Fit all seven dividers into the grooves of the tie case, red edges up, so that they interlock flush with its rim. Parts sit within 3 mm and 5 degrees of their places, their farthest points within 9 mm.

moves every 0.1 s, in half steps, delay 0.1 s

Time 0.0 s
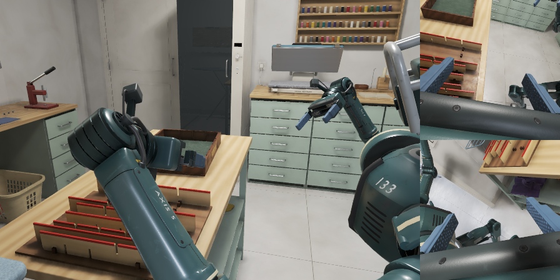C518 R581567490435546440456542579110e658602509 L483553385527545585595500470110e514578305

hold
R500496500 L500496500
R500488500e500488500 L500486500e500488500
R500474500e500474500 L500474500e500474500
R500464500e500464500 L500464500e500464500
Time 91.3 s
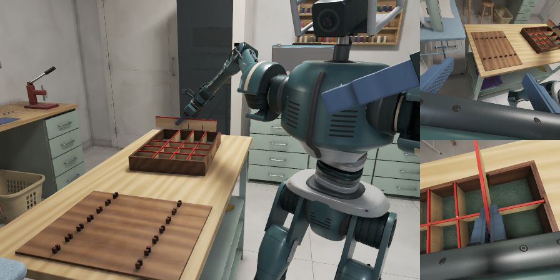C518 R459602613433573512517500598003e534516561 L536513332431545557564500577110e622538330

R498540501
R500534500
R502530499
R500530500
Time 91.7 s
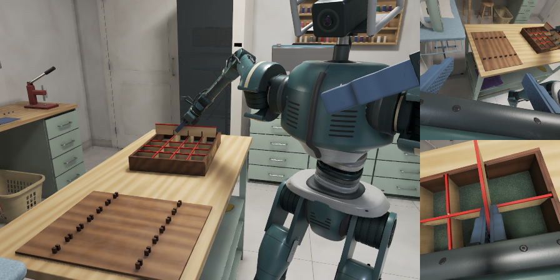C518 R458611613435575513517498599003e532522562 L536513332431545557564500577110e622538330

R500530500
R502534499
R500536500
R500536500
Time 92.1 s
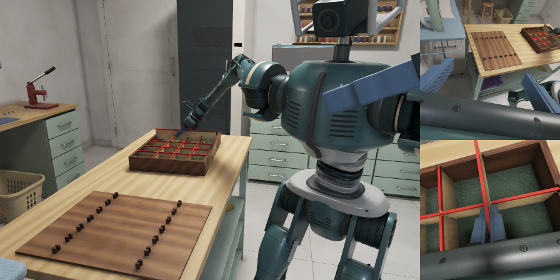C518 R458617613435575513517498598003e532527563 L536513332431545557564500577110e622538330

R501536502
R501534502501500502500
R501530502
R501520502
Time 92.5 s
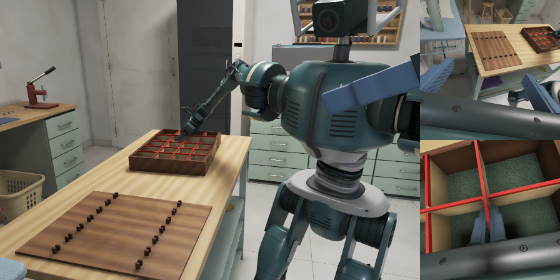C518 R458624613436576513517498598003e530533564 L536513332431545557564500577110e622538330

hold
hold
hold
R499504503
hold
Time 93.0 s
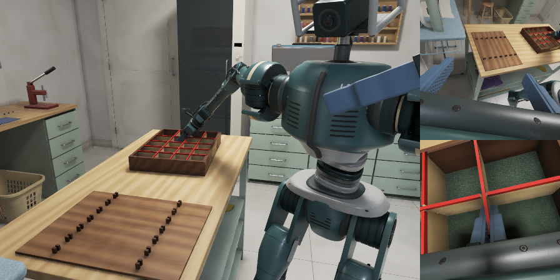C518 R458625613435575513517498598003e531535564 L536513332431545557564500577110e622538330

hold
hold
R500502500
hold
hold
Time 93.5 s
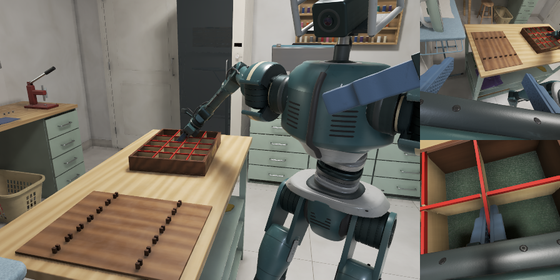C518 R458625613435575513517498598003e531534564 L536513332431545557564500577110e622538330

hold
R498502501500500500517
hold
hold
hold
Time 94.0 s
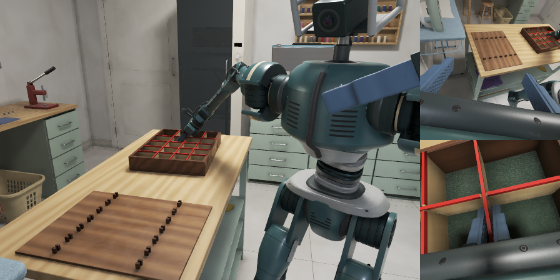C518 R458625613435575513517498598014e531534564 L536513332431545557564500577110e622538330

hold
R500492500
R500480500
R503458501
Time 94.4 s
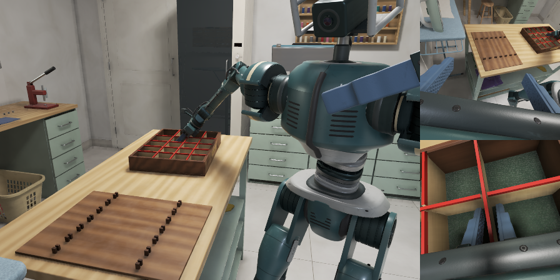C518 R458625613435575513517498598020e531534564 L536513332431545557564500577110e622538330

R502436499
R504422499
R509418497500500500540
R520420495
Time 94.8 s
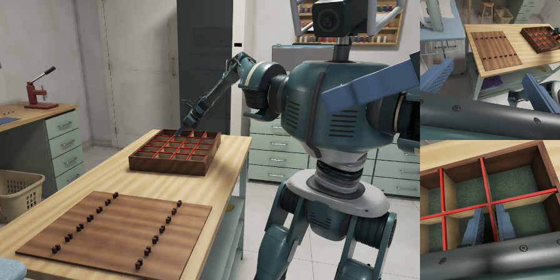C518 R459612613435575513518498598020e533523563 L536513332431545557564500577110e622538330

R530424494
R542426492
R549432490e524436473
R544448491e496438470
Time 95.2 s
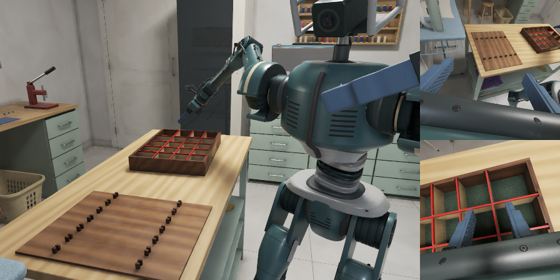C518 R465595612435575513518498598052e539508558 L536513332431545557564500577110e622538330

R532464493501498502500e478450474
R518480498e482472483
hold
R502500499
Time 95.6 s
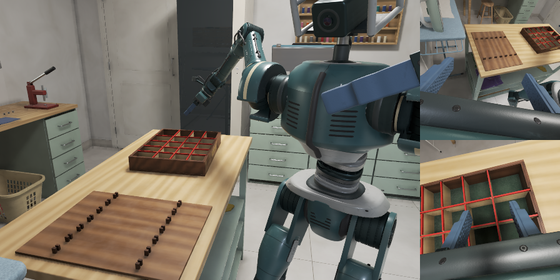C518 R473586610435574513518498598060e537497552 L536513332431545557564500577110e622538330

hold
hold
hold
hold
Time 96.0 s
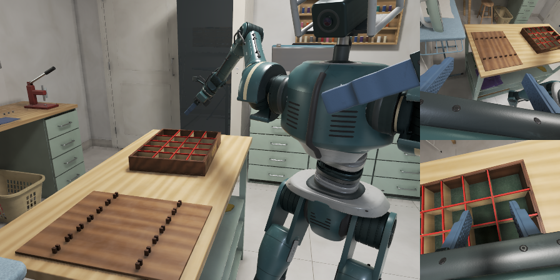C518 R473586610435574513518498598060e537497552 L536513332431545557564500577110e622538330

hold
hold
hold
hold
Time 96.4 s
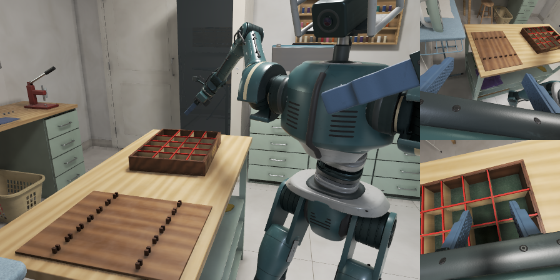C518 R473586610435574513518498598060e537497552 L536513332431545557564500577110e622538330

done
